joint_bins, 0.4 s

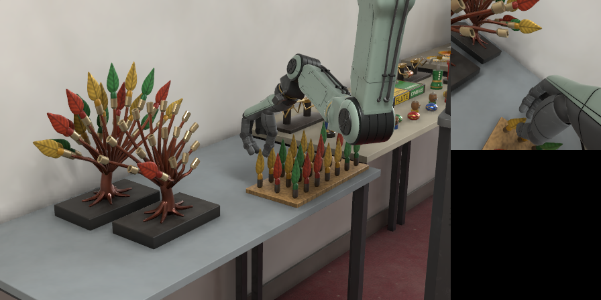R joints 45 2 99 20 -71 -35, 483 -285 123, -1 0 -100, 98 -20 -1, 19, tips 19 37 148, 31 76 149, 8 75 150, -13 48 80. Torso joints 751. Camera -335 1429 780, 45 -83 -33, -88 -47 -1

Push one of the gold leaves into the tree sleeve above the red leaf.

128 128 117 129 139 124 19 128 131 128 128 125 128 128 123 128 128 128 128 128
